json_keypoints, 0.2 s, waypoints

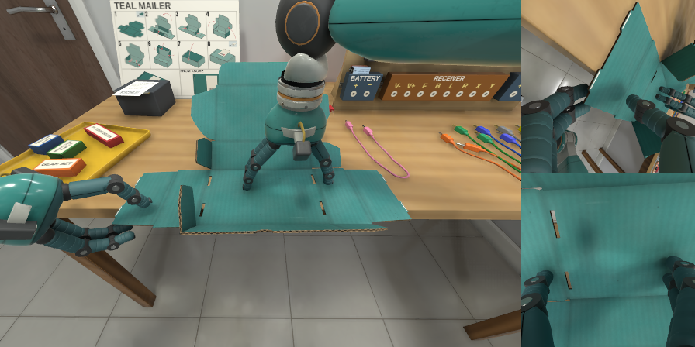R 454 -51 15, 1 0 -100, -2 100 0, 126, tips 0 -77 144, 12 76 145, -12 76 145. L 374 207 8, 41 -57 -71, 43 -57 70, 43, tips 0 31 145, 12 -30 147, -12 -29 146. Base. Head 0 42. Camera 191 0 266, 74 0 -67, 0 -100 0
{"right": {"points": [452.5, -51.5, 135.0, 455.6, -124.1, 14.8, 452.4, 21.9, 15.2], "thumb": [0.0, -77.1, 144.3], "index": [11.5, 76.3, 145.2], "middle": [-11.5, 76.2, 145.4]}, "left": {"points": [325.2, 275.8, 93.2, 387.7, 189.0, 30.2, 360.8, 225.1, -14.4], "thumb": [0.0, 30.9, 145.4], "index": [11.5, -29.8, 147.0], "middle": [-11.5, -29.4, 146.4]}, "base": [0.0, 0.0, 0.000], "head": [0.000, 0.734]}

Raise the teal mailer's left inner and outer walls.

{"right": {"points": [451.1, -53.2, 125.4, 453.7, -122.8, 4.8, 450.3, 18.5, 6.0], "thumb": [0.0, -65.3, 148.8], "index": [11.5, 70.8, 147.7], "middle": [-11.5, 71.9, 147.2]}, "left": {"points": [335.0, 270.4, 119.4, 394.1, 181.0, 56.6, 368.4, 218.5, 11.7], "thumb": [0.0, 31.4, 145.4], "index": [11.5, -30.1, 146.7], "middle": [-11.5, -29.4, 146.6]}, "base": [-0.1, -0.1, 0.000]}
